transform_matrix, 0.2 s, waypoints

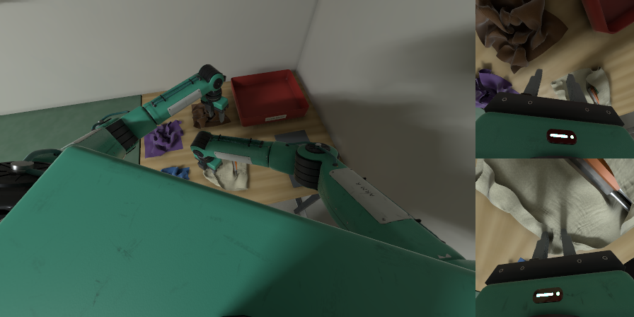R 414 243 15, 1 -1 -100, -30 -95 1, 25. L 627 290 112, -1 0 -100, -26 -97 0, 49. Base. Head 18 62. Camera 117 23 780, 44 14 -89, 31 -95 0
right matrix: 0.954 -0.300 0.006 0.414 -0.300 -0.954 -0.009 0.243 0.009 0.007 -1.000 0.015; gripper: 0.025
left matrix: 0.966 -0.258 -0.007 0.627 -0.258 -0.966 -0.001 0.290 -0.006 0.002 -1.000 0.112; gripper: 0.049
base: 0.000 0.000 0.000
head: 0.315 1.082

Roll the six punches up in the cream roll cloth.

right matrix: 0.954 -0.300 0.002 0.414 -0.300 -0.954 -0.011 0.244 0.005 0.009 -1.000 0.015
head: 0.313 1.083
